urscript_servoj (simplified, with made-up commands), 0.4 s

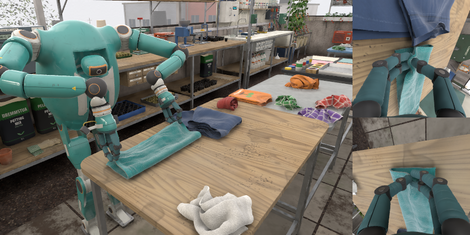R joints 73 51 -66 90 66 -75 -125, 560 -190 862, 27 0 -96, -96 0 -27, 0, tips 0 -7 144, 12 7 146, -12 4 146. L joints 63 58 -74 120 -154 74 89, 500 182 850, 64 2 -76, 76 5 64, 0, tips 0 8 143, 12 -10 145, -12 -8 145. Torso joints 481. Base. Camera 1230 -560 1317, -65 65 -39, 71 70 -1
right: servoj([1.2660, 0.8849, -1.1559, 1.5640, 1.1577, -1.3149, -2.1775])
right: rq_move(255)
right: set_thumb([0.000, -0.007, 0.144])
right: set_index([0.012, 0.007, 0.146])
right: set_middle([-0.012, 0.004, 0.146])
left: servoj([1.0931, 1.0043, -1.2895, 2.0885, -2.6884, 1.2975, 1.5573])
left: rq_move(255)
left: set_thumb([0.000, 0.008, 0.143])
left: set_index([0.012, -0.010, 0.145])
left: set_middle([-0.012, -0.008, 0.145])
set_torso([0.481])
set_base([0.000, 0.000, 0.0000])

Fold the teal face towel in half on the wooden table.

right: servoj([1.2486, 0.8743, -1.1638, 1.5534, 1.1414, -1.2968, -2.1762])
right: set_thumb([0.000, -0.006, 0.144])
right: set_index([0.012, 0.006, 0.146])
left: servoj([1.0798, 0.9938, -1.2953, 2.0777, -2.7080, 1.2913, 1.5616])
left: set_thumb([0.000, -0.010, 0.133])
left: set_index([0.012, 0.007, 0.137])
left: set_middle([-0.012, 0.007, 0.138])
